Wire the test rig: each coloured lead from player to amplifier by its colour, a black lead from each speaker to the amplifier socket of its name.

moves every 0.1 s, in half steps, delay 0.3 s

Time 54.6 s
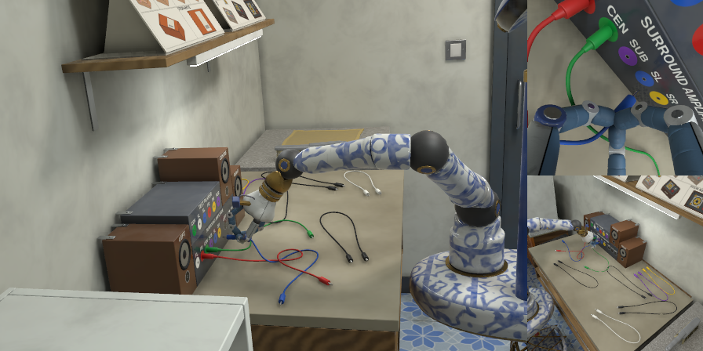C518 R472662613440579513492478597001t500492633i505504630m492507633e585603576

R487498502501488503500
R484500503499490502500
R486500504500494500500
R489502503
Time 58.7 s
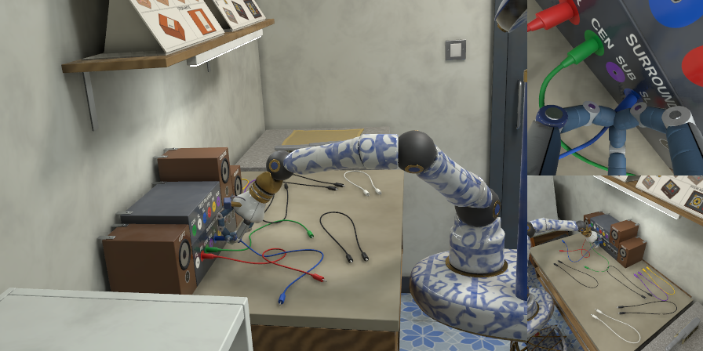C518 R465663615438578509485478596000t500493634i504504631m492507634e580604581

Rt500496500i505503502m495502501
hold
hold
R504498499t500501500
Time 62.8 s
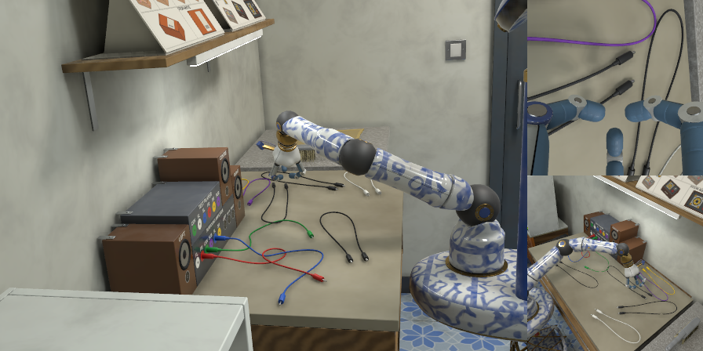C518 R508662735493584554580473554024t500480633i517510633m482510632e554621633

hold
hold
R497508508
R497516516
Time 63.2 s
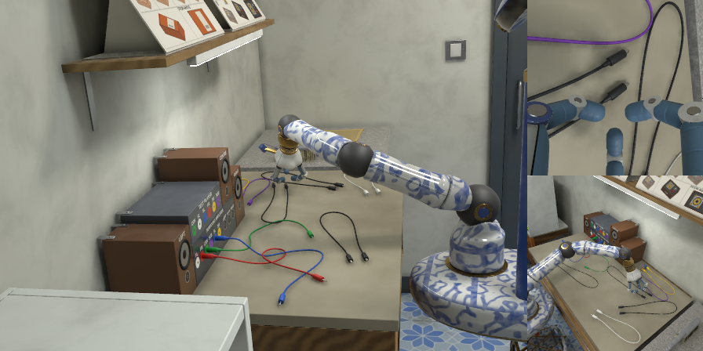C518 R509665739493584554580473553024t500480633i517510633m482510632e554622635

R494526523
R494530525
R496532518
R499530508
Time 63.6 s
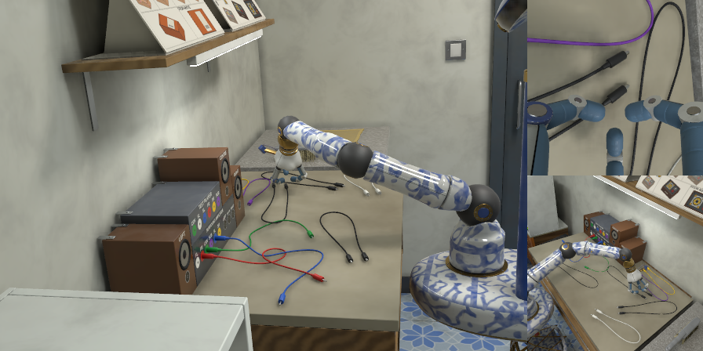C518 R508666740493584554580473553024t500480633i517510633m482510632e554623637

R499522502
R500516500
hold
R500504500
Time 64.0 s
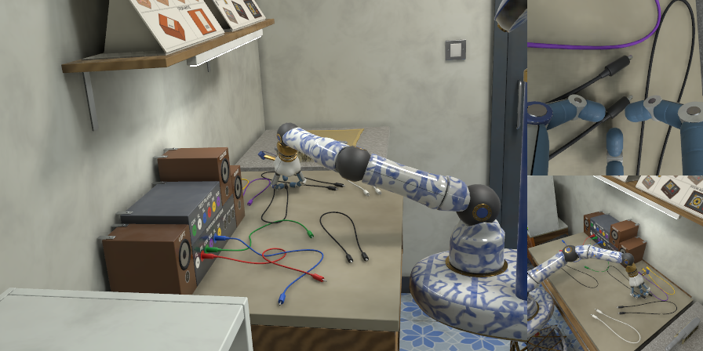C518 R507673744493584554580473553024t500480633i517510633m482510632e553627640

hold
hold
Rt500505500i495497500m504498500
R500504500
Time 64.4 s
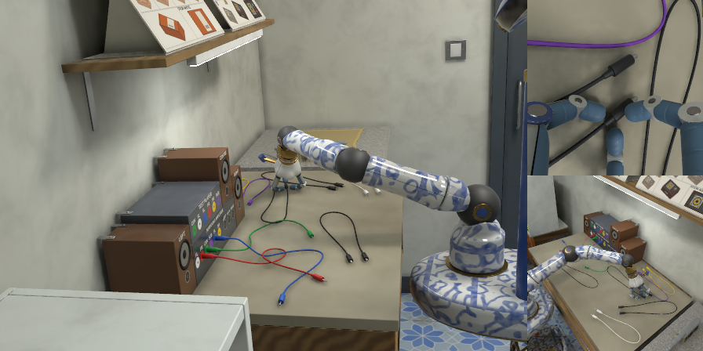C518 R507675744493584554580473553023t500480632i517510633m483510632e553627640

hold
Rt500504500i495497499m504497500
Rt500504500i500500499m504497500
Rt500504500
Rt500504500m504497500
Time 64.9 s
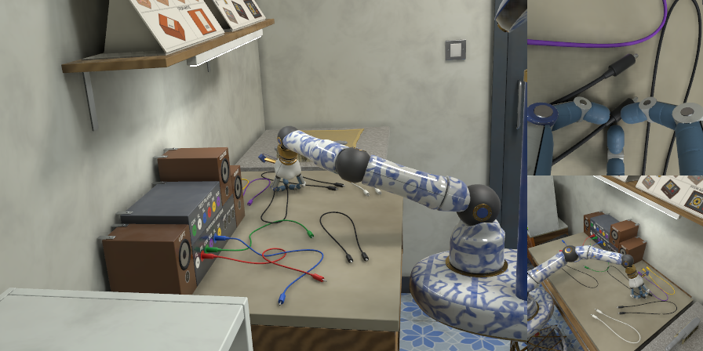C518 R507675744493584554580473553015t500485632i513508633m487508632e553627640

Rt500499500m502499500
Rt500501499i497498499m502498498
Rt500502497i495497497m504497496
Rt500503498
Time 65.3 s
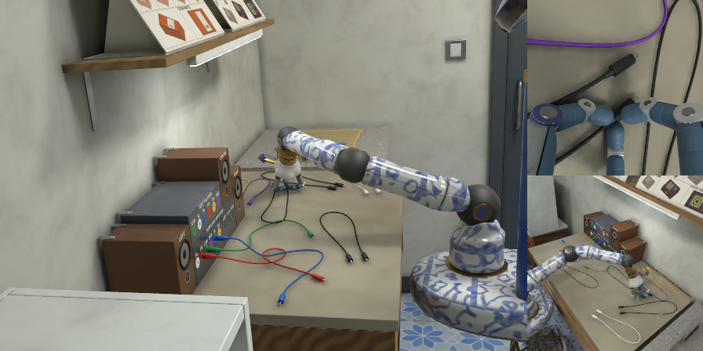C518 R507675744493584554580473553009t500489633i513508632m490506633e553628640

Ri497498499
Rm503498498
Ri500500501
Rt500503498m504497497
